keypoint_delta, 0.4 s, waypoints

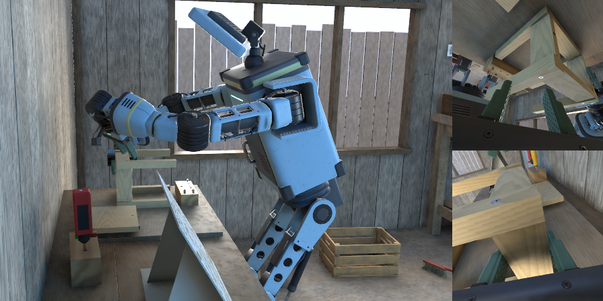R -367 501 1958, 16 29 -94, -99 1 -16, 50. L -311 391 1780, 32 80 50, -74 -12 67, 46. Base. Camera 1405, 0 21 98, 100 -2 0

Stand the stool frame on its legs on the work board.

R500500500488500499512500502 L481489554572514446518501410
